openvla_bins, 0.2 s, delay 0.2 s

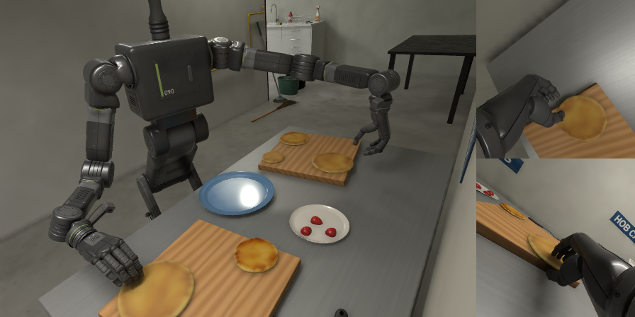R -247 273 688, 59 81 6, 61 -39 -68, 32, tips 15 23 124, 21 70 125, 4 70 125, -12 71 122, -28 73 109. L 423 -40 1003, -47 59 66, -74 -67 7, 32, tips 15 -24 124, 21 -70 126, 4 -70 125, -12 -71 122, -27 -73 109. Base. Camera 579, -8 -88 -47

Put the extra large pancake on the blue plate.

127 129 129 128 128 128 76 128 127 128 128 127 128 128 127 128 128 126 128 128 126 128 128 128 128 128 128 128 85 128 128 128 128 128 128 128 128 128 128 128 128 128 128 128 128 128 128
